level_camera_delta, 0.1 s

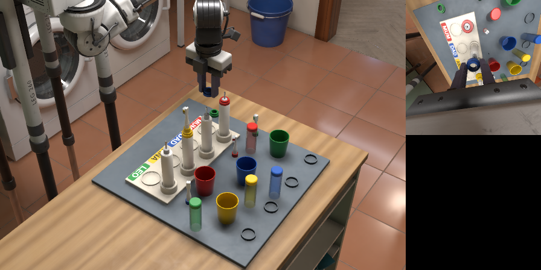R 9 907 1213, 0 100 1, 80 0 -60, 29. Base. Camera 1151, 0 66 75, 100 1 0

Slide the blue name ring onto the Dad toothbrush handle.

R495524491500500500496 B500500500
